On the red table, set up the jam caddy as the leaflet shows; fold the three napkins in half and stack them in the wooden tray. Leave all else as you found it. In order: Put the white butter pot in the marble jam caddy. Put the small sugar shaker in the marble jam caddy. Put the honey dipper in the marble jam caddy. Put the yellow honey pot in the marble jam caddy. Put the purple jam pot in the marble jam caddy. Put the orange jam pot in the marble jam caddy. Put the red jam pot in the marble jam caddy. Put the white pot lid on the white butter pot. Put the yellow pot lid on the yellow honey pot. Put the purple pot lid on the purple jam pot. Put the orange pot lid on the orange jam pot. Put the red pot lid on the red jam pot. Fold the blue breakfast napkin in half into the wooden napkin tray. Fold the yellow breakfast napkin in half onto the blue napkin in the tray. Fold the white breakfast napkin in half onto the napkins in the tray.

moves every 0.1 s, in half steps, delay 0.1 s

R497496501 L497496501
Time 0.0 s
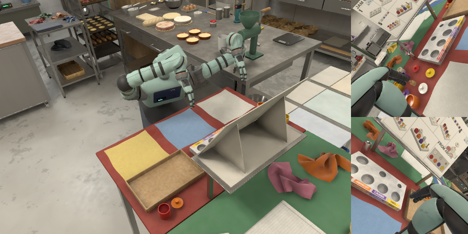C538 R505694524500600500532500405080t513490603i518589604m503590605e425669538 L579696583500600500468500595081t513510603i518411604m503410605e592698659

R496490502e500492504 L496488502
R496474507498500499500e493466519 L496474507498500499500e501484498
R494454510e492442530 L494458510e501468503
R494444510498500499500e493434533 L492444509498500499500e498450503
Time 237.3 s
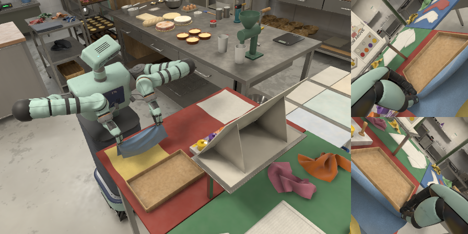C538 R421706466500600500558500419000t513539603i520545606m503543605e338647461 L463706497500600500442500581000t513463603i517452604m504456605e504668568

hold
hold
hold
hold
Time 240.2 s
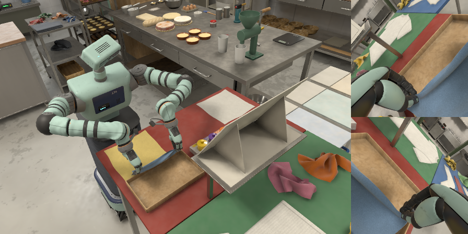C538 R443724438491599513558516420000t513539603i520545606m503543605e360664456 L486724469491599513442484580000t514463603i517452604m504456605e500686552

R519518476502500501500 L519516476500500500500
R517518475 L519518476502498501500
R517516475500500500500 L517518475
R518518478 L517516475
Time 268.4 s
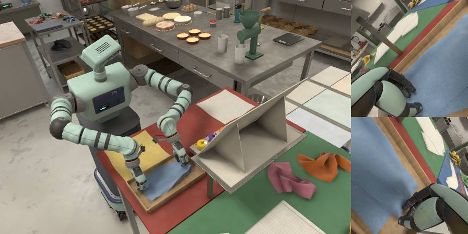C538 R443741431477597505556517419009t513529605i518554607m504549606e368669457 L490741463500600499435501576021t513477604i518444605m503445605e499698553

R499488506495516497500t500499500i500498499
R498488508493518496500t500496500i500502500m500504500
R498490508494520494500t500499500i500500499m500502500
R498492508494522494500t500494500i500505500m500506500
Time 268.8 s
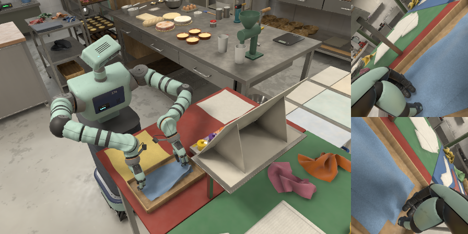C538 R443738432480598504546513412013t513527605i518553606m504552606e369667458 L490741463500600499435501576021t513477604i518444605m503445605e499698553

R498492508493524496500t500499500i500501500m500501500
R499492509493522496500t500494500i500506500m500506500
R501492510493522496500t500499500i500501500m500501500
R499494509493522496500t500494500i500506500m500506500
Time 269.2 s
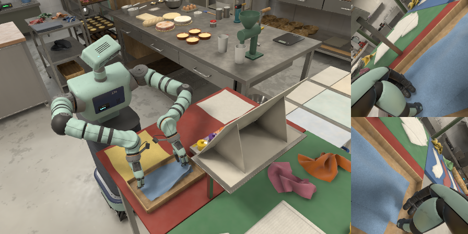C538 R443737434484599502530507405021t512523605i518556605m504557606e372665460 L490741463500600499435501576021t513477604i518444605m503445605e499698553

R498494508493522496500t500499500i500501500m500500499
R499494506491522495500t500494500i500506500m500506500
R499496506493522496500t500493500i500506500m500506500
R499502506497514498500
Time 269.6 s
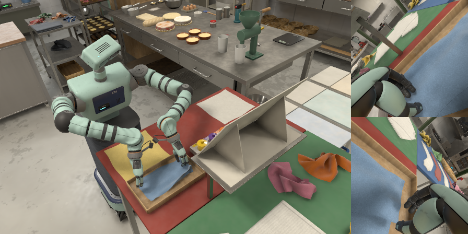C538 R443737435488599499513500401029t512518605i518561606m503561605e376664462 L490741463500600499435501576021t513477604i518444605m503445605e499698553

R498506503
R496508502
R496508502
R499506502
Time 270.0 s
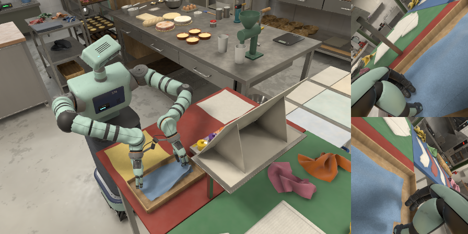C538 R443739435488599498509499400038t512514605i518565606m503565606e376665462 L490741463500600499435501576021t513477604i518444605m503445605e499698553

R499504502
R499502502
hold
hold
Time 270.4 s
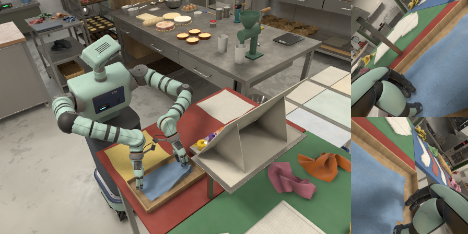C538 R443740435488599498509499400038t512513605i518565606m503565606e377666462 L490741463500600499435501576021t513477604i518444605m503445605e499698553

hold
R496502502497500501500
R494506503
R494506503
R496506502
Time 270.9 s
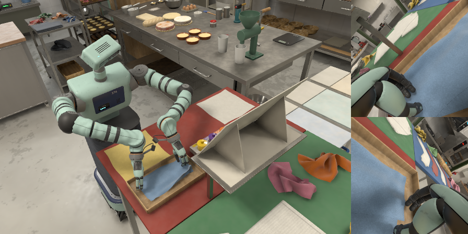C538 R443741436488599497509498400038t512513605i518565606m503565606e377667461 L490741463500600499435501576021t513477604i518444605m503445605e499698553

R499504502
R499502502
hold
R497498501
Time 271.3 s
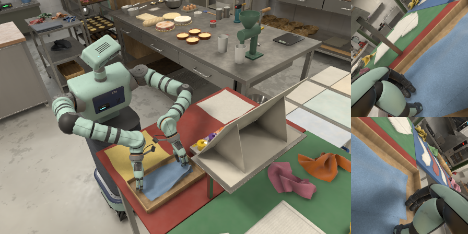C538 R443743436488599497509498400038t512513605i518565606m503565606e377667461 L490741463500600499435501576021t513477604i518444605m503445605e499698553

R497500501
hold
hold
Rt501500500
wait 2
Rt500507500i500494500m500494500
Rt500512500i500488500m500488500
Rt500512500i500487500m500487500
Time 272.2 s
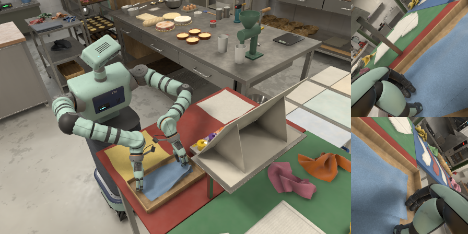C538 R443743436488599497509498400033t512516605i518562606m503562606e377667461 L490741463500600499435501576021t513477604i518444605m503445605e499698553

Rt501512500i500488500m500489500
Rt500504500i500493500
Rt500505499
Rt500504499i500495499m500497499
